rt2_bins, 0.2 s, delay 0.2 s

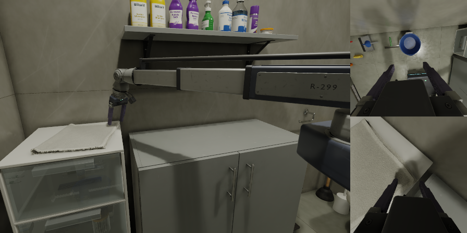R 565 -894 910, 20 -27 -94, -81 -58 0, 60. L 793 169 898, 0 0 -100, 0 -100 0, 80. Camera 561 53 1182, -30 -92 -27, -95 31 0

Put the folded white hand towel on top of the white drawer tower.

0 128 138 141 107 112 129 62 128 128 128 128 128 128 0
